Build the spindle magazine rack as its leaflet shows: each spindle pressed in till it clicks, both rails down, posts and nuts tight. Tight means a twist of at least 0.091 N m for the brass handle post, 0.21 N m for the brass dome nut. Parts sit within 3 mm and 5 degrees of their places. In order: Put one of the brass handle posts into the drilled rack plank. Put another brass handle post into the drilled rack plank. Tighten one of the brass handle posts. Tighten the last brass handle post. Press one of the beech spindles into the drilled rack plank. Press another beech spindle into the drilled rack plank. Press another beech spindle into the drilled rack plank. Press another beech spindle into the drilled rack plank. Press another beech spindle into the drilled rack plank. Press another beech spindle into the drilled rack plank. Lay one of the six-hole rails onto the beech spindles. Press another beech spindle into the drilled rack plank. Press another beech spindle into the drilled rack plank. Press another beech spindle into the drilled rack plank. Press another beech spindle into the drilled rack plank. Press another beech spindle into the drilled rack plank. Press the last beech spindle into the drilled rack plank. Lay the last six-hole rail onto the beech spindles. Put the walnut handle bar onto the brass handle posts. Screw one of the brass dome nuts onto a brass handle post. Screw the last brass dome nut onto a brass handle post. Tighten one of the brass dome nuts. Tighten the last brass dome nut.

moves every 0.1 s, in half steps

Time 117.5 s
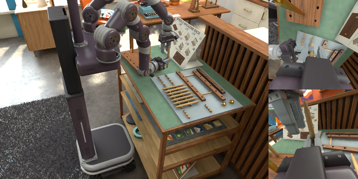C538 R563688576577500563563500423014e509620532 L557680579500600500590500544034e504576583

L523502443
L512500470
L501500492497500500500
hold
L497498503499500498466
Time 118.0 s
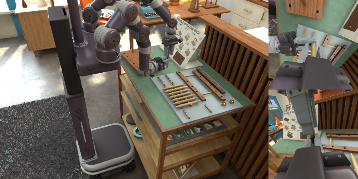C538 R563688575577500563563500423014e509620532 L560680572500600500590500544034e506579579

hold
hold
hold
R497498500500500500520
L497498500
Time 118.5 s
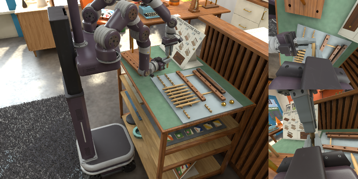C538 R563688575577500563563500423014e509620532 L560680572500600500590500544014e506579579

hold
hold
R495498497
R474498480
R457500465 L495498504
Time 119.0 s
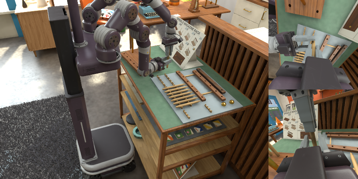C538 R561688574577500563563500423034e509619531 L560680572500600500590500544014e506579579

R468502464495502507500 L486496521
R493506472488504517500 L477494544
R508510475483506524500 L467492568
R512514473480508529500 L460492581
R513514469477508532500 L458494585
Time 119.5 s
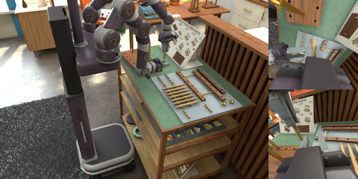C538 R559690566578519559560501420034e509611529 L555679584501600499590500544014e503574586

R512512467478510533500 L458494588
R511512466478510533500 L458496585
R509514467479510535500 L459496584
R511512466479510535500 L463498576501498502500
R509512467479510535488 L470498562
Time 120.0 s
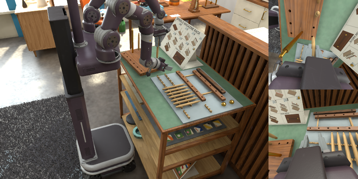C538 R562694557572552546553502415034e512596525 L545679606501600499590500545014e498569598

R509512467481510533500 L483500534
R509512467481510533500 L493498511
R510510464482510535500 L497498500
R508508465482510535500
R505510465482510535500
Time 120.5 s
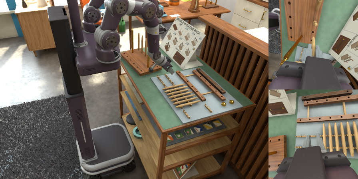C538 R565698549555578530545503411022e516586522 L543679611500600500589500545014e497569601

R505514468482510535500
R505516471483510537500
R505518471483510537500
R503520472483508537500
R498522476485506535500
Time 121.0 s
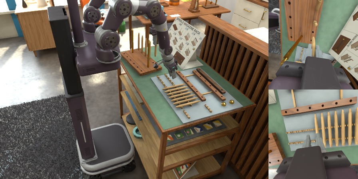C538 R566703541528595513536502407022e522585522 L543679611500600500589500545014e497569601

R498526478486506537500
R496528483486506537500
R494534489487502528500
R492534493492502519500
R495522497495500509500
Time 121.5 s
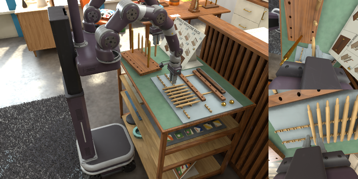C538 R566711537501600501533501405022e530595523 L543679611500600500589500545014e497569601

hold
hold
R497498500
hold
hold
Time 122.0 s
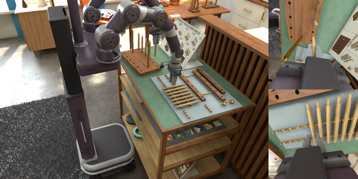C538 R566712537500600500533500406022e531596523 L543679611500600500589500545014e497569601

R499522498 L489518506
R497544500 L482538512
R497546500 L483552514
R500532500502502499500 L491552508
R499524498 L494546502
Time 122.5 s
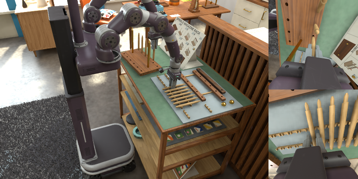C538 R566722537500600500532500405022e532603523 L540690613500600499589501545014e499575603

R496520498 L497536500
L499530498
R499502498500500500478 L499528498
L497524500
L497520500
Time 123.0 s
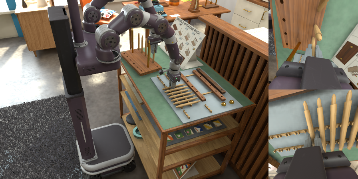C538 R565724537500600500532501405014e533606523 L540697613500600500589500545014e502581604

L497514500
L497518500
L499518498
hold
hold
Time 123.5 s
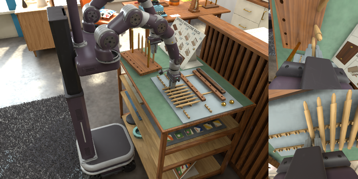C538 R565724537500600500532501405014e533606523 L540698613500600500589500545014e502582604

R501470502 L497508500500500500520
R501444502500498497500 L499498496
R503440503506498485500 L512486477
R502452506512498473500 L521472452
R502458509514498466500 L529462433
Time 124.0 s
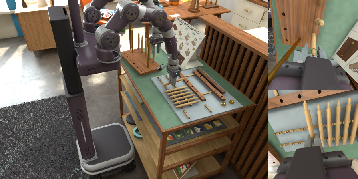C538 R566713538513599506533501406014e529595522 L543695607500600500589500545034e503581601

R503460513515496465500e460468491 L534452424
R503464520515494465500 L538444423500502500500
R502468522514494466500 L538442429
R502472519512494470500 L527452445
R498478522511494476500 L519464459
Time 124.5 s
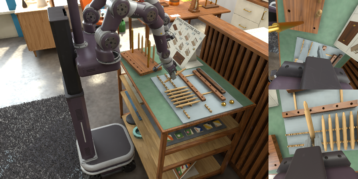C538 R568704543541589519538502408014e518590520 L552682589500600500590500544034e503575589

R497482525512492477500 L515472470
R498482532514492473500 L509482482
R498482535515490470500
R496480537515490467500
R494482538517490466500
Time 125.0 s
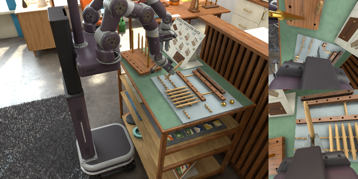C538 R567700551559573533546502411014e513591521 L554679586500600500590500544034e502574587

R494482538519490467500
R494482538518490468500e464544493 Le501500502
R494482538518490468500e472544500 Le503498500
R492480537519490467500e492542512 Le503498500
R492480537521490468500e509540521 Le503498500
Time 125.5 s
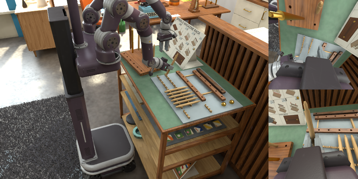C538 R566695561573547549554502416014e508600523 L554679586500600500590500544034e503574587

R493482536521490468500e509544521 Le503500500
R493480539521490468500e509548524 Le503498500
R492480537521492468500e509552524 Le503498500
R490480536522492470500e508554522 Le503498500
R490480536522492470500e502556519 Le503498500
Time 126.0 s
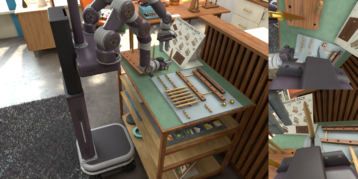C538 R564690571578516561561501421014e509612529 L554679586500600500590500544034e503573587

R489482532519492472500
R490486523515494477500
R492492512508496488500
hold
hold
R500498500
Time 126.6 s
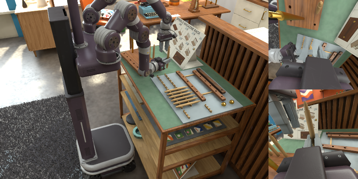C538 R562688575577500564564500423014e509620531 L554679586500600500590500544034e504573587

L501500492
L516502462
L529504431
L529504428
R499498498502500499500 L522504444
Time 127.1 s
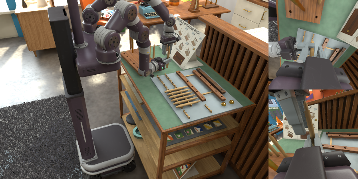C538 R563688575577500564564500423014e509620531 L559680575499600500590500544034e506577580

L510502471499498498500
hold
L497498500
R497498500 L497498500500500500466
hold
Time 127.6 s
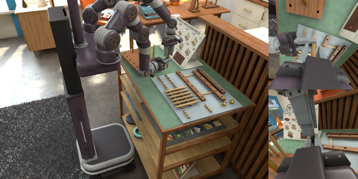C538 R563688575577500564564500423014e509620531 L560681572500600500589500545032e507579578

hold
hold
R498498501500500500520
hold
hold
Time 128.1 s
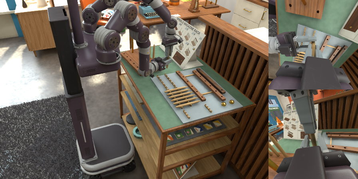C538 R563688575577500564564500423034e509620531 L560681572500600500589500545014e507579578

hold
R493498495
R474498480e503496500 Le500502500
R457498463e503492500 L497498505e499502498
R469496461491502505503e509478498 L487494528e494490518
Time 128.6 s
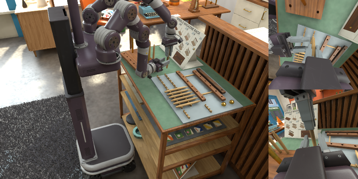C538 R557688570577501564564500423034e509619531 L560681572500600500589500545014e507579579

R494496467483506511500 L474492557
R508494465477508516500 L463492581
R512496457473510521500e516430487 L457492596e491488530
R512494454470510524500 L459490589
R512494454470510524500 L467490570
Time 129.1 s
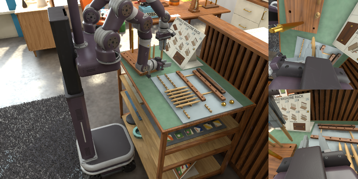C538 R560687560579528555559493419037e512604528 L551679594500600500589500545014e502573590

R512492452470510527500 L480494542
R511494450471510528500 L491498515
R511494450473508527500 L497498500
R511492450474508528500
R510492448474508531500
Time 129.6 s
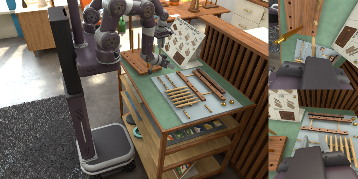C538 R563686547571558539555487418037e513585521 L550679597500600500589500545014e501571593

R508492450474508531500
R507490451475506533500
R506490449478506533500
R506488449478506533500
R506488449479506535500
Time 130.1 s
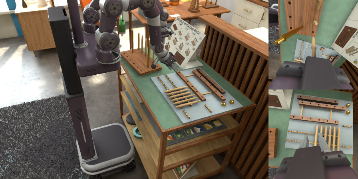C538 R565684535553582521555485418037e513571515 L550679597500600500589500545014e501571593

R506488449480506536500
R507488448482504538500
R506488449482504538500e511492478 Le504498502
R504488451484504538500e514502479
R504482451489504537500e524502478 Le503502500
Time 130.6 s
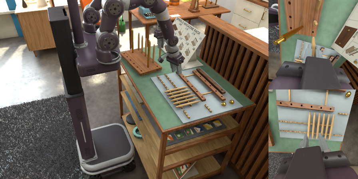C538 R567681522523597506556492418037e516567510 L550679597500600500589500545014e501571593

R503484449490502539500
R503486456492502535500
R502488468493502529500
R501492482
hold
